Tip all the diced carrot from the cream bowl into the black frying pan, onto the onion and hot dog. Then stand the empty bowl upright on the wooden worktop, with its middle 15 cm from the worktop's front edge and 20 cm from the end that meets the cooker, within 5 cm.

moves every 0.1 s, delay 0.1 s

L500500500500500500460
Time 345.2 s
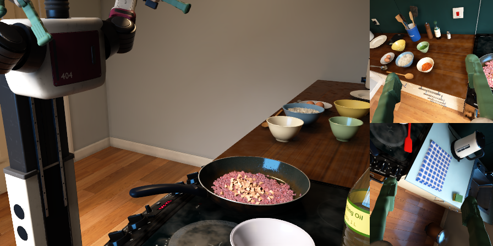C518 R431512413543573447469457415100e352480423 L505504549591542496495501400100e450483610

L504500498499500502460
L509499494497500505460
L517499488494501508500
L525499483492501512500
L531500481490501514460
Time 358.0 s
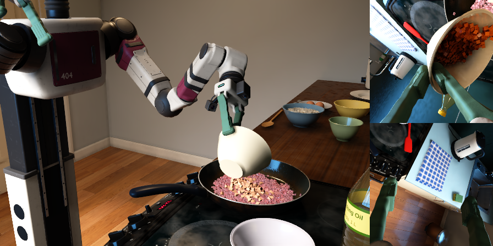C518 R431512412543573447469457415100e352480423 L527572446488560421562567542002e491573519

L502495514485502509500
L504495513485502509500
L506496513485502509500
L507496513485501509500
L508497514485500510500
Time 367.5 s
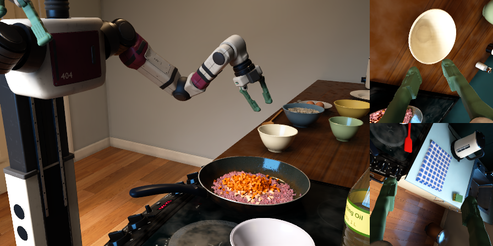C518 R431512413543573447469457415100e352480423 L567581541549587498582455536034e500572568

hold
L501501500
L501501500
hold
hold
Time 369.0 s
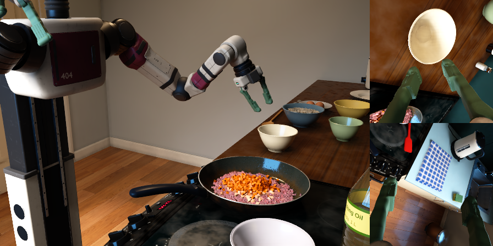C518 R431512413543573447469457415100e352480423 L567581541549587498582455536034e500572568

hold
hold
hold
hold
hold
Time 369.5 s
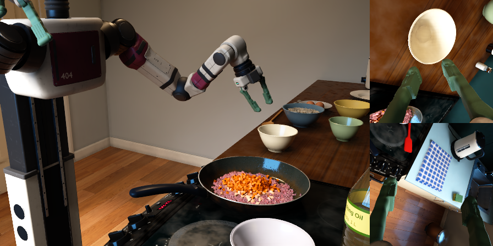C518 R431512413543573447469457415100e352480423 L567581541549587498582455536034e500572568

hold
hold
hold
hold
hold
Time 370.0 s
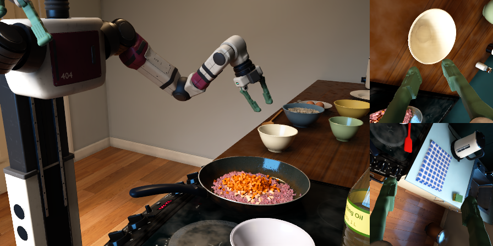C518 R431512413543573447469457415100e352480423 L567581541549587498582455536034e500572568

hold
hold
hold
hold
hold
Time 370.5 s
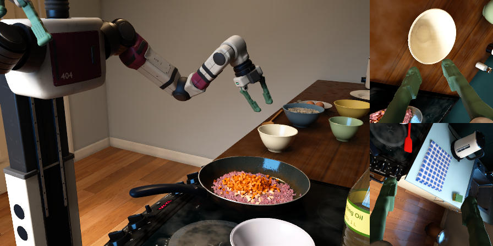C518 R431512413543573447469457415100e352480423 L567581541549587498582455536034e500572568

hold
hold
hold
hold
hold
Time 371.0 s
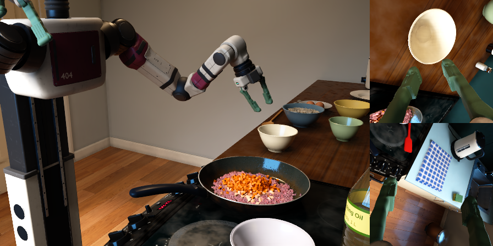C518 R431512413543573447469457415100e352480423 L567581541549587498582455536034e500572568

hold
hold
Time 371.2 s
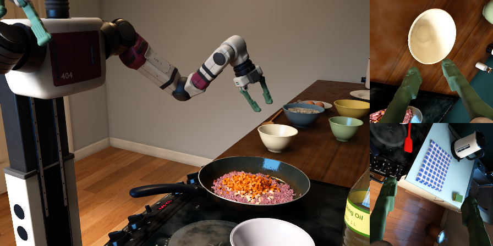C518 R431512413543573447469457415100e352480423 L567581541549587498582455536034e500572568

hold
hold
hold
hold
hold
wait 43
done
